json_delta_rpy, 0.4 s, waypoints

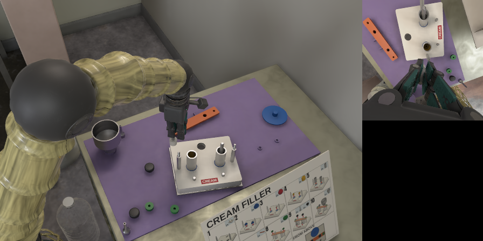R 595 -329 215, 0 1 -100, -93 -36 0, 10. Base. Camera 27 -761 1132, 51 38 -77, 59 -81 0

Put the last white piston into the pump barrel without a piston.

{"arm": {"position": {"x": 22.2, "y": -53.6, "z": -18.2}, "rotation": {"roll": -0.6, "pitch": 0.1, "yaw": 8.8}, "grip": 0.00}}
